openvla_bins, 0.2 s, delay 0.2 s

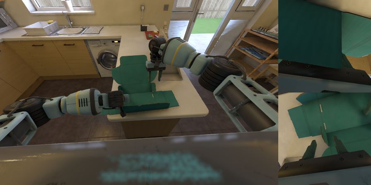R 101 -86 615, 2 79 62, -99 9 -8, 53. L -119 47 628, -7 8 99, -99 9 -7, 74. Base. Head -3 49. Camera 525, 0 -66 -75

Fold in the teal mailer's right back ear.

127 144 140 127 128 128 112 128 128 128 128 128 128 171 128 128 128 128 128
